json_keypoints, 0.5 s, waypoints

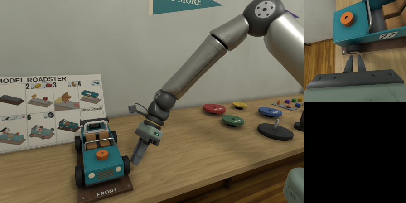R 602 -72 891, 37 45 -81, 48 -84 -25, 13. Base. Camera 504 402 1250, 10 -95 -31, -99 -11 3
{"arm": {"points": [558.1, -125.8, 988.7, 594.3, -58.3, 895.0, 609.9, -85.6, 886.9]}, "base": [0.0, 0.0, 0.000]}

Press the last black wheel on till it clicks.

{"arm": {"points": [562.6, -122.7, 985.7, 601.6, -60.2, 890.4, 611.4, -77.3, 885.4]}}
